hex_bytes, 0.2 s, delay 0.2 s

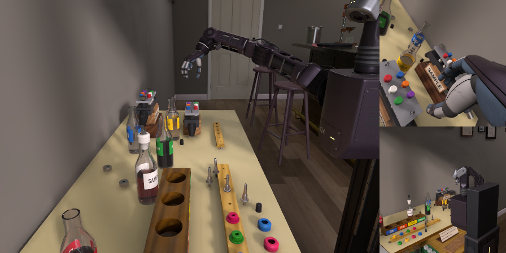R 7 203 1195, -6 99 -9, -89 -10 -44, 44, tips 13 11 105, 19 67 106, 5 68 106, -9 34 56, -18 33 50. Base. Camera 1245, 0 35 94, 100 1 0

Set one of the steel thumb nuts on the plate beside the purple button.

8028027FC8008008008E47FF8327FC8078077FC8007F07FB80080D7F7800800800800800800
